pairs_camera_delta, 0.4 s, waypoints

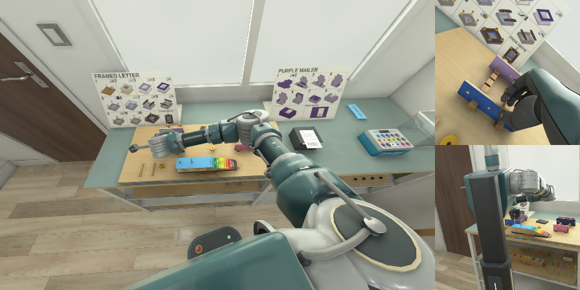R -242 3 723, -6 46 89, -17 -88 44, 12, tips 15 33 125, 21 61 125, 5 60 125, -12 61 122, -27 63 109. Base. Head -18 56. Camera 1467, 0 -56 -83

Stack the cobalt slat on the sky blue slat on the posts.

position x=-1 y=+9 z=+14 rotation rx=+0.0 ry=-0.1 rz=+0.0 grip=+1 thumb thumb_x=+0 thumb_y=+0 thumb_z=+0 index index_x=+0 index_y=+0 index_z=+0 middle middle_x=+0 middle_y=+0 middle_z=+0 little little_x=+0 little_y=+0 little_z=+0 | base forward=+0 left=+0 turn_left=+0.0
